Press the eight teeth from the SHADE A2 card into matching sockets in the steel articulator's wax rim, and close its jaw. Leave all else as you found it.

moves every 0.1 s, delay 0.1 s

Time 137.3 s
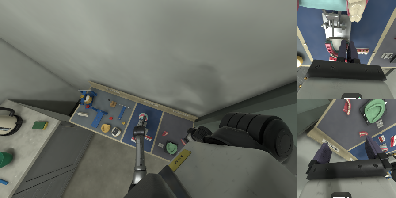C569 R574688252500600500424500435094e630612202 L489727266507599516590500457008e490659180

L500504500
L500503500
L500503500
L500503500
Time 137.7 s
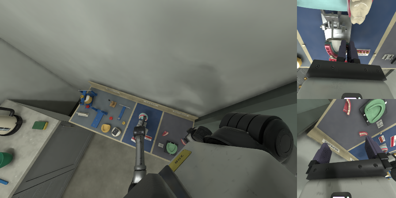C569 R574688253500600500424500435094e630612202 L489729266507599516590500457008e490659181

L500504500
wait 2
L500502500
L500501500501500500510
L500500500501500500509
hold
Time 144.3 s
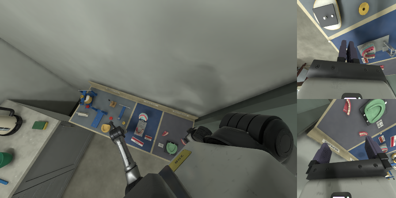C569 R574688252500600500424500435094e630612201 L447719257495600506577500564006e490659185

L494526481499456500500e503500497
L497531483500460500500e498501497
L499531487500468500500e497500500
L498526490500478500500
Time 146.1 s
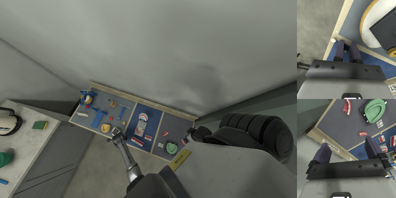C569 R574688252500600500424500435094e630612202 L445740247493600500502500600017e490659187

L500488500
L501479501501502500500
L500471501500505500500
L500469502500511500500
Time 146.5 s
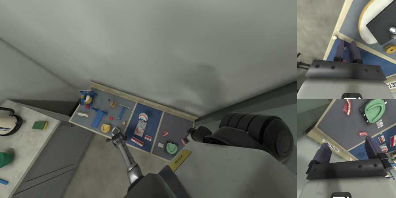C569 R574688252500600500424500435094e630612202 L445735247493600500503500600017e492658185

L500472503500519500500
L501482505500529500500
L502491505500537500500
L503497506500541500500
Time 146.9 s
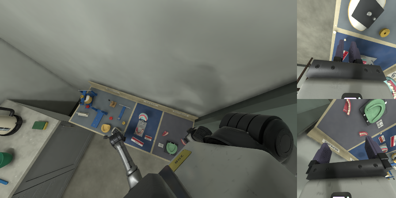C569 R574688252500600500424500435094e630612202 L445724248493600502529500596017e491659180

L503499505500543500500
L504500505500544500500
L505500504500544500500
L507500503500544500500
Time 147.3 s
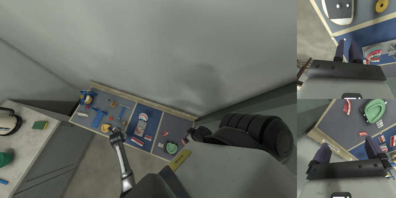C569 R574688252500600500424500435094e630612202 L447723251495600506579500561017e479660174

L507500502500544500500
L506500501500544500500
L506500500500545500500
L507500499500545499500
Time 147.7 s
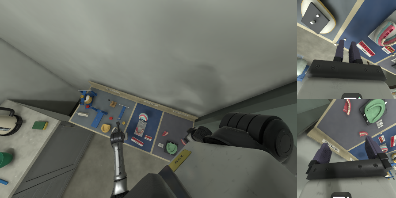C569 R574688252500600500424500435094e630612202 L449723252499600507600501501017e467659170

L507500498499544499500
L506500497500543500500
L505500496500544500500
L504502494500544500500
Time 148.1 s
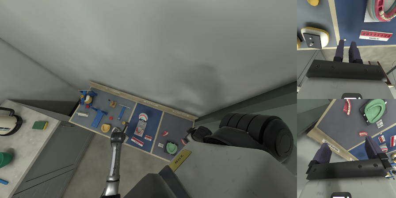C569 R574688253500600500424500435094e630612202 L452723251504600506580500440017e454657169

L503506494500544500500
L503513494500541499500
L502519495499536499500
L501522496500527500500
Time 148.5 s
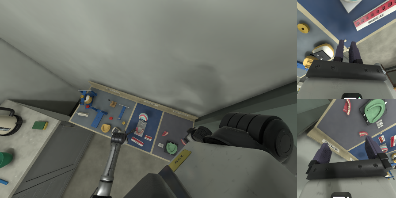C569 R574688252500600500424500435094e630612202 L454726248506600502529500404017e443654170

L500521497500519500500
L500516498500510500500
L500510500500504500500
hold
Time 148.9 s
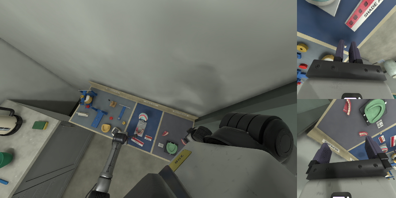C569 R574688252500600500424500435094e630612202 L454734247507600500500500400017e440653174

hold
L500500500
hold
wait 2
L499502500
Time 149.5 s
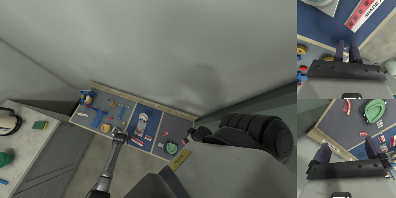C569 R574688252500600500424500435094e630612202 L454735247507600500499500400017e441653175

L498504500500499500500
L498507500
L499509500
L500508500
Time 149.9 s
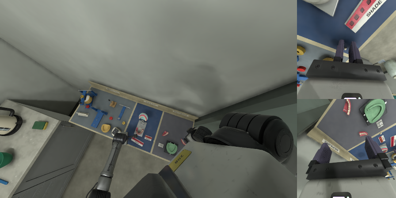C569 R574688252500600500424500435094e630612202 L453738247507600500500500400017e441653175

L500506500
hold
hold
hold
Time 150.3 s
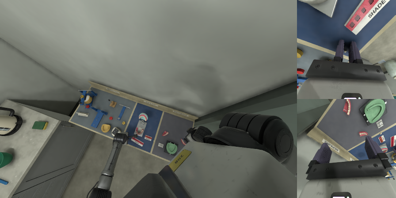C569 R574688252500600500424500435094e630612202 L453740247507600500500500400017e442654176

L500500500500500500483
hold
hold
hold
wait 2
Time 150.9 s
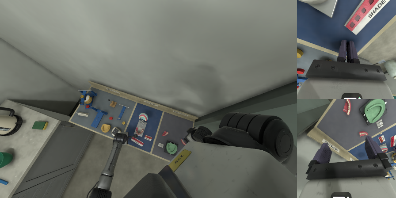C569 R574688252500600500424500435094e630612202 L453740247507600500500500400007e442654176

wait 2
L504495499500497500500
L509489498500493500500
L517484495500486500500
L524482493500480500500
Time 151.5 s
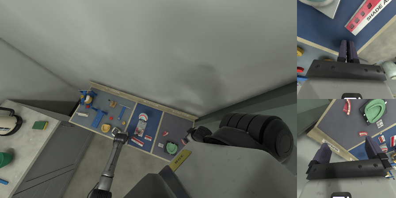C569 R574688252500600500424500435094e630612201 L455737247507600500504500400006e443654175

L531487491500474500500
L536494490500470500500
L539499489500468500500
L539500488500467500500
